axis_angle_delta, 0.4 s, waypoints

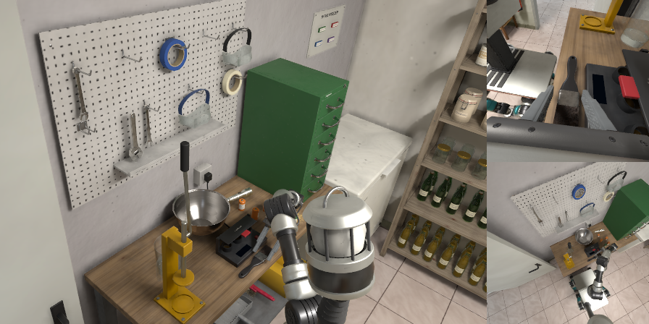R 387 -263 35, -4 73 -68, 100 5 0, 63. Camera -279 794 1319, 51 -66 -55, -75 -66 9

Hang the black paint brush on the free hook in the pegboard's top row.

position: 0.0 0.0 -1.5; rotation: -0.84 -0.43 -0.34 0.1
